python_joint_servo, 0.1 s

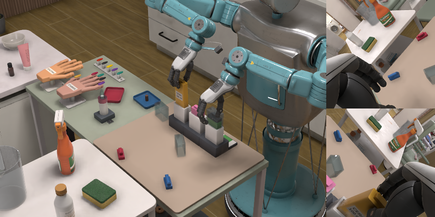R joints 126 40 -98 134 70 -90 92, 459 -140 208, 1 -11 -99, 100 0 1, 18, tips 15 30 124, 21 63 125, 4 63 125. L joints 115 36 -89 116 67 -82 73, 529 95 217, 0 1 -100, -99 16 0, 37, tips 15 -21 125, 21 -73 126, 4 -73 125. Torso joints 199. Base. Camera 1556 1146 1279, -51 -64 -57, -77 63 -3
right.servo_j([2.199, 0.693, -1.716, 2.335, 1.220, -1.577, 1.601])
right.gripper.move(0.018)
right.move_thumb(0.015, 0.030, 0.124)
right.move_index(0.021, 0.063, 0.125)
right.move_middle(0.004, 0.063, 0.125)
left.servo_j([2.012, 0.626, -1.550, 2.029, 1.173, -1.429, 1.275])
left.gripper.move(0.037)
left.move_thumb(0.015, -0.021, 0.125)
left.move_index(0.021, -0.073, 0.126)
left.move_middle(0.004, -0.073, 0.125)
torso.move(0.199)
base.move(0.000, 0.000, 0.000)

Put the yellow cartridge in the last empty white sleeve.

right.servo_j([2.200, 0.642, -1.726, 2.321, 1.216, -1.609, 1.615])
right.gripper.move(0.003)
right.move_thumb(0.017, 0.053, 0.117)
right.move_index(0.020, 0.048, 0.120)
right.move_middle(0.004, 0.054, 0.122)
left.move_middle(0.004, -0.073, 0.126)
